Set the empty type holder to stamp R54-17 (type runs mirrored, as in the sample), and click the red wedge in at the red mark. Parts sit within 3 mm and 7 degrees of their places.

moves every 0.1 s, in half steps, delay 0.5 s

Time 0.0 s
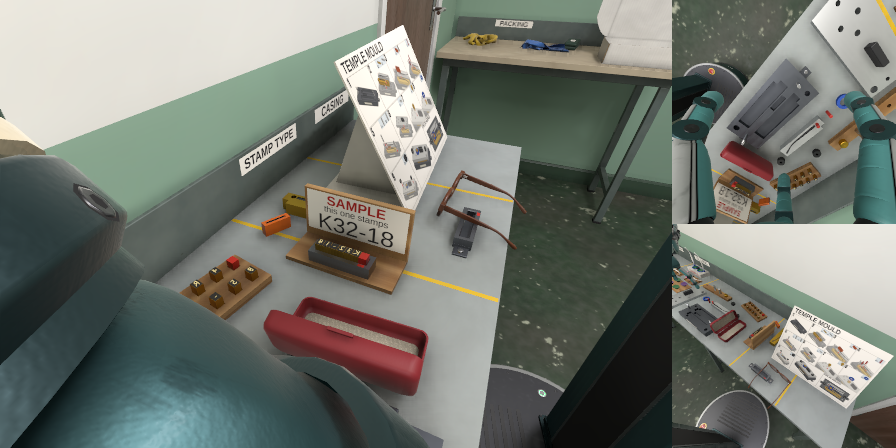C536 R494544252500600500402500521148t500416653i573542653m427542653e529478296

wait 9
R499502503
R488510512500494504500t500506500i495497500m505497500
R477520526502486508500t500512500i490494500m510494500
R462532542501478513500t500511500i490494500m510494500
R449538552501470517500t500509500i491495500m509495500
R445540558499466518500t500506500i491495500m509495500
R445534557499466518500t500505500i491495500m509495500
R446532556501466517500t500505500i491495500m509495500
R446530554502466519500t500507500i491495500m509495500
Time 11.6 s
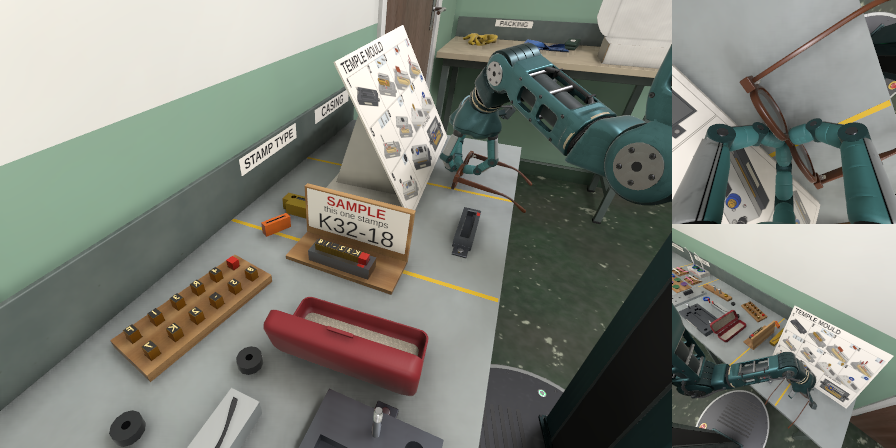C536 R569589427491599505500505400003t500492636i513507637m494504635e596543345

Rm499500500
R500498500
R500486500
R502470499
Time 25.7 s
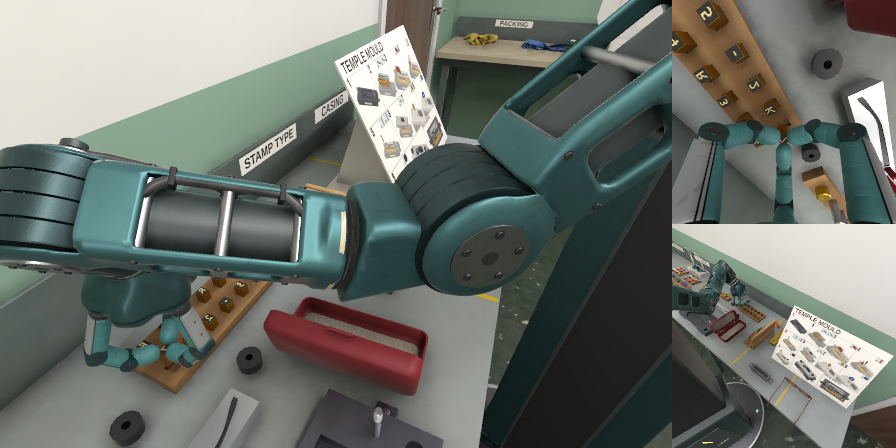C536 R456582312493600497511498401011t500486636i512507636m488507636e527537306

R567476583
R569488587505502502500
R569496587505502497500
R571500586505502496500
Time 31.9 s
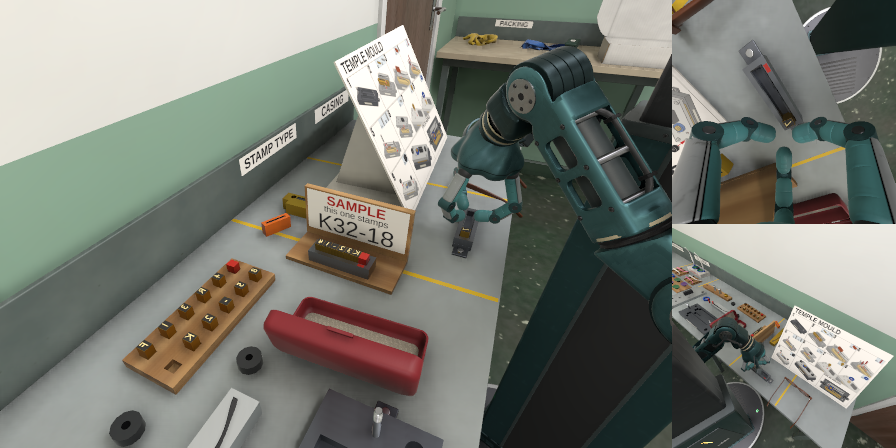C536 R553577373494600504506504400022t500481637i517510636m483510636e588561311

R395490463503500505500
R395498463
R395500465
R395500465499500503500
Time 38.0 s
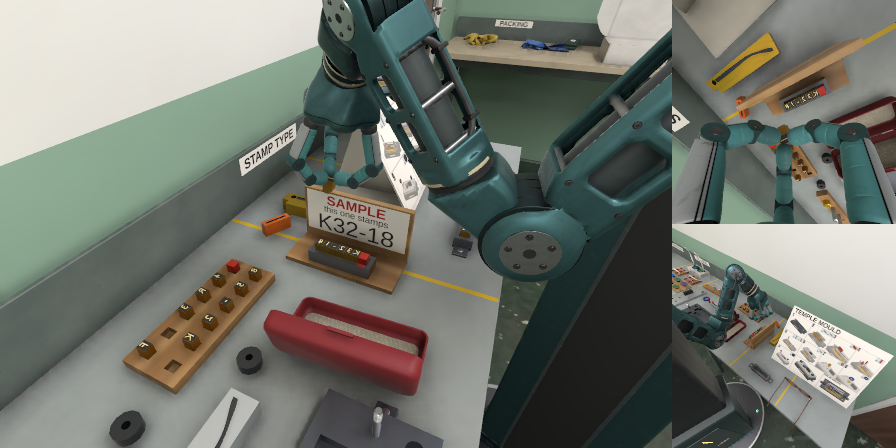C536 R505559365488599507507508401011t500487637i512507635m488507637e554553327

R603512527498500490500m504497497
R601524519492500488500t500505497i495496496m506496496
R597542506489502490500t500506496i493495495m507495495
R586558495489502490500i494496495m507496495
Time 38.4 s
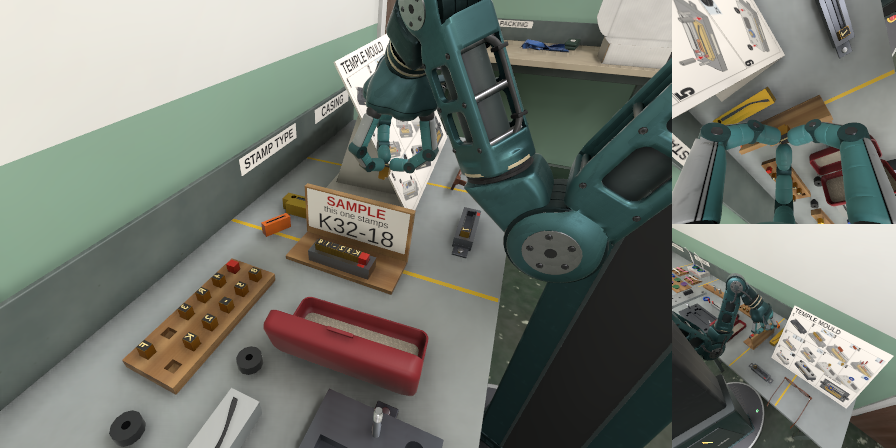C536 R523559373492599508507509401011t500487637i512507635m488507636e561556329

R567574489491500491500t500505497i495496496m506496496
R547582487493500494500m505496496
R524576491i495496496m506496496
R509558496i494496495m507496495
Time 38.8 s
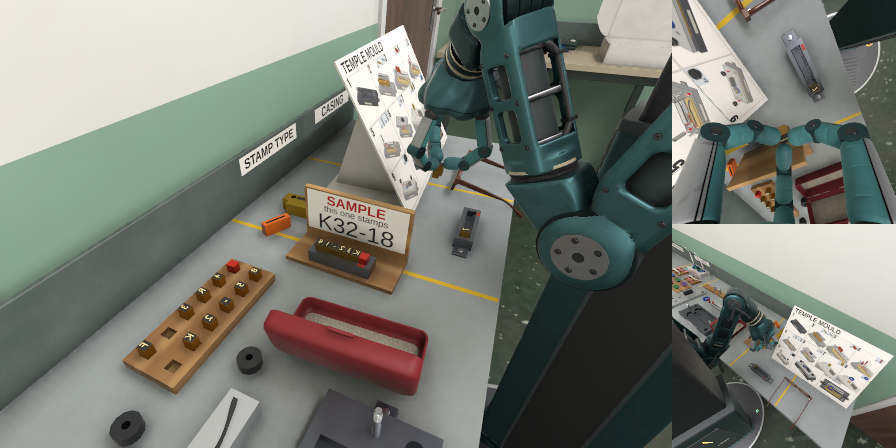C536 R545563378498600505507505400011t500487636i512507635m488507636e572558328

R500534500t500506496i493495495m507495494
R500516500t500504497i496496497m505496496
Ri496496497
R500502500i496496497
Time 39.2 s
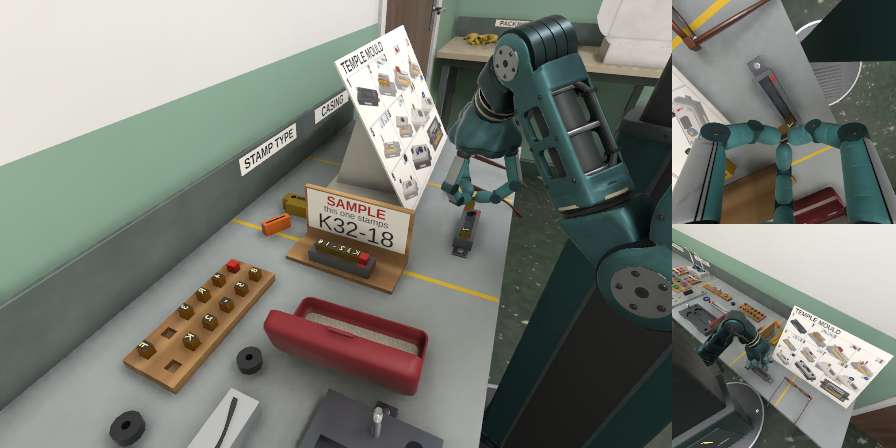C536 R558580375503600498507497400011t500487636i512507635m488507636e586561314

Ri496496497
hold
hold
R499500498505500506500
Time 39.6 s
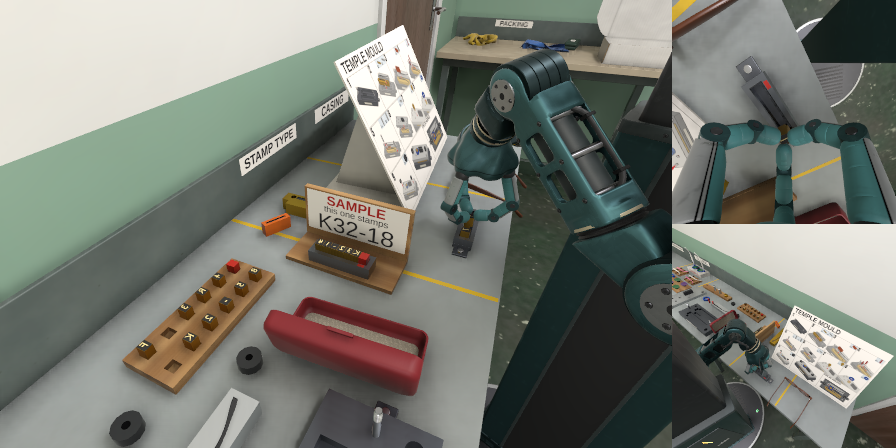C536 R558585375503600498507498400011t500487636i512507635m488507636e588561311

R498500496511498510500
R500502496
R501504497503500503500
R499506498
R499508498
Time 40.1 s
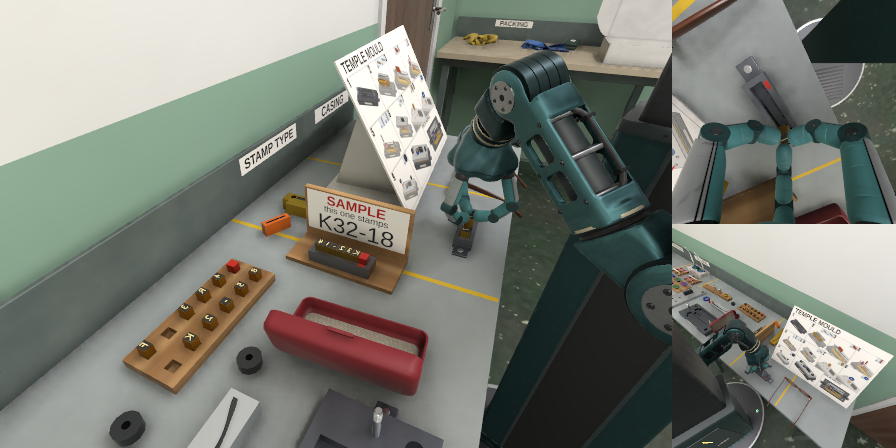C536 R558585375502600498507498400011t500487636i512507635m488507636e588560310

R499510498i496496497
R499510498i496496497
R499508498i496496497m505496497
R500504500t500503498i497497497m504497497
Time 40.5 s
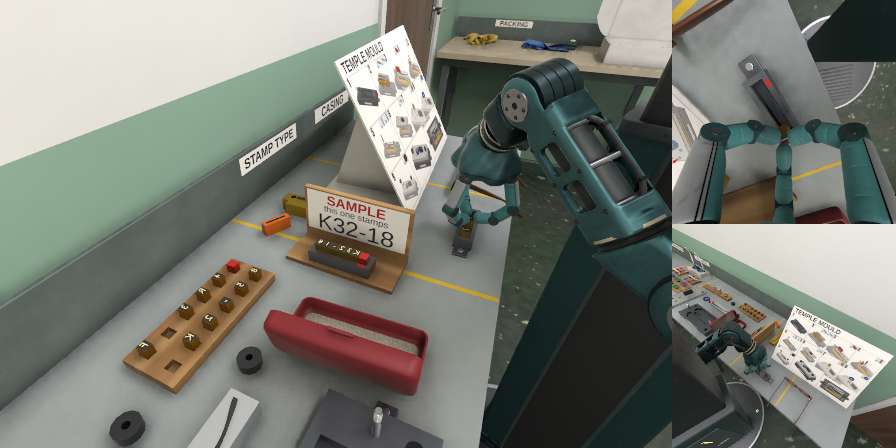C536 R558585375498600503507504400011t500487636i512507635m488507636e591560306

R500502500t500501499i499499499m501499499
Rt500499500i501500500m499500500
Rt500498500i501501500m499501500
Rt500497500i502501500m498501500
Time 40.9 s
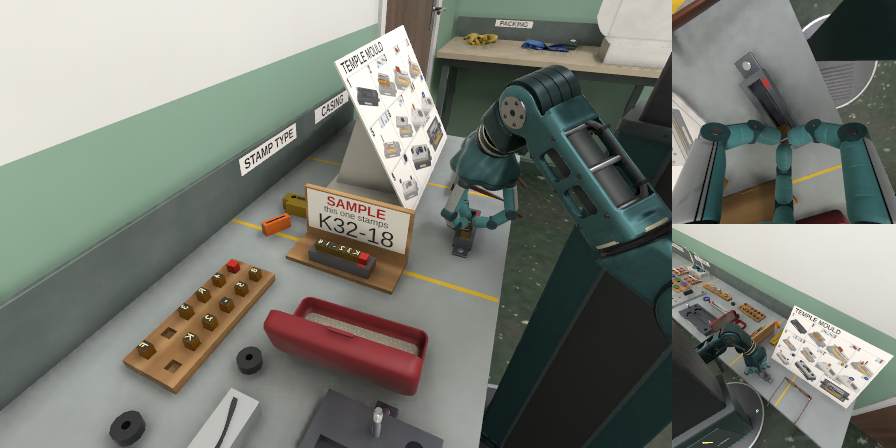C536 R558587375498600503507503400011t500487636i512507635m488507636e591560305

hold
Ri501501501
hold
R500498500
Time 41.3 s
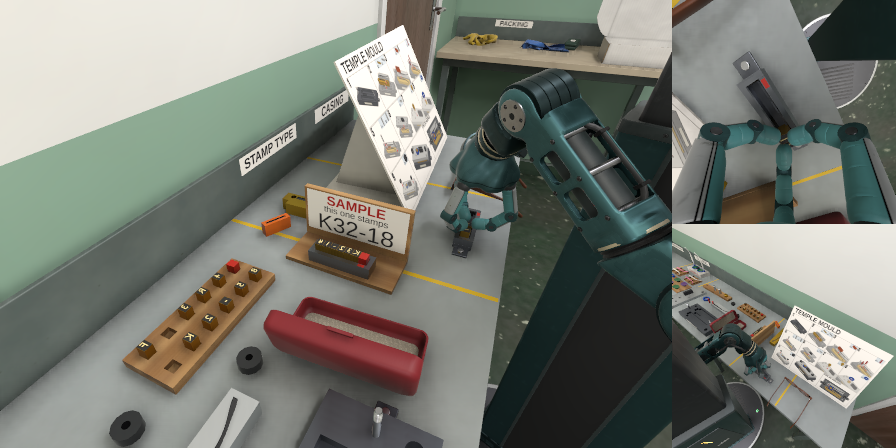C536 R558588375498600503507503400011t500486636i512507635m487507636e591560305

hold
Ri501500500
hold
hold
R498482501t500497500i502501500m498501500
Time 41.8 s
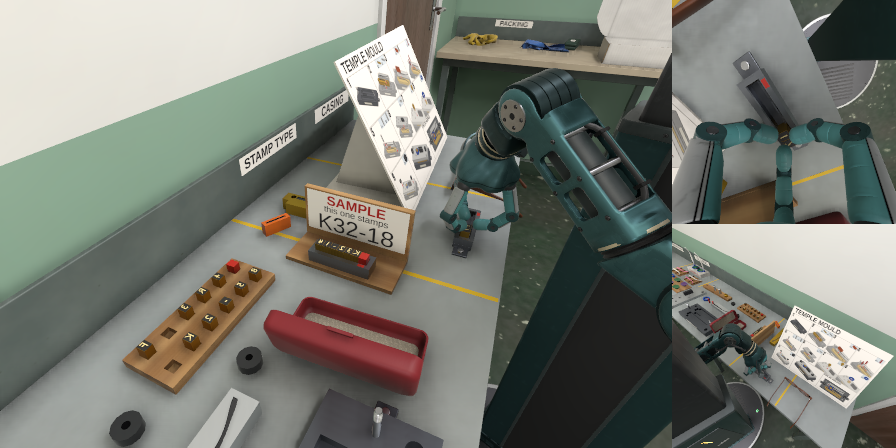C536 R558588375498600503507503400016t500484636i514508636m486508637e591560305

R496462500
R483434501m498501500
R468416502
R444414497
R422426490
R406448473502500504500
